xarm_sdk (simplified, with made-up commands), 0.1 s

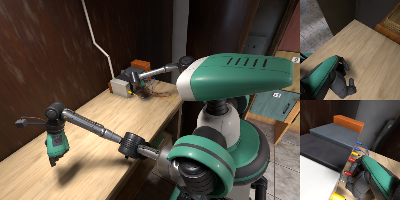R 689 -275 38, 37 0 -93, 1 -100 1, 1, tips 17 35 106, 18 57 108, 7 45 63, -10 42 56, -22 42 51. L 637 406 124, 58 17 -79, 77 -44 47, 15, tips 17 -26 107, 17 -68 108, 6 -43 74, -10 -40 66, -21 -39 60. Base. Camera 48 479 678, 45 -65 -61, -85 -53 -6
right.set_servo_cartesian([689.4, -275.3, 37.7, 179.6, -21.7, 0.6])
right.set_gripper_position(5)
right.move_thumb(16.7, 35.3, 105.7)
right.move_index(18.5, 57.2, 107.8)
right.move_middle(6.6, 44.5, 62.8)
right.move_ring(-10.1, 42.3, 55.9)
right.move_little(-22.1, 42.1, 51.0)
left.set_servo_cartesian([637.5, 406.4, 124.2, 149.5, -23.0, 72.9])
left.set_gripper_position(129)
left.move_thumb(17.0, -26.2, 106.5)
left.move_index(17.4, -68.3, 107.9)
left.move_middle(6.4, -43.2, 74.1)
left.move_ring(-10.0, -40.4, 66.1)
left.move_little(-21.1, -39.1, 59.6)
base.move(0.0, 0.0, 0.0)

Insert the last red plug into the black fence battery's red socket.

right.set_servo_cartesian([693.7, -273.6, 38.9, 179.6, -21.7, 0.7])
right.set_gripper_position(0)
right.move_thumb(19.4, 52.7, 95.7)
right.move_index(21.9, 39.9, 97.2)
right.move_middle(6.6, 44.6, 62.8)
right.move_ring(-10.6, 41.8, 56.5)
right.move_little(-21.7, 42.1, 50.8)
left.set_servo_cartesian([638.4, 406.8, 123.3, 149.6, -22.9, 72.9])
left.set_gripper_position(131)
left.move_thumb(17.1, -26.0, 106.5)
left.move_middle(6.4, -43.2, 74.2)
left.move_ring(-10.1, -40.3, 65.4)
left.move_little(-20.7, -39.1, 59.7)
base.move(0.1, 0.1, 0.0)
